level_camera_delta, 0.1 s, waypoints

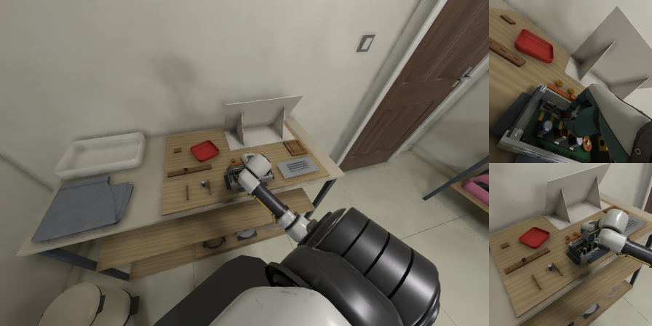R 16 607 523, -4 99 17, -19 -17 97, 2, tips 15 34 124, 16 58 125, 6 43 74, -10 40 66, -22 39 60. Base. Head -39 45. Camera 658, 1 73 68, 100 -2 0

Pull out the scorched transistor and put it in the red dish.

R500500501500500500498t500505500i500501500m500500500r500500500l500500500 B500500500 E502500
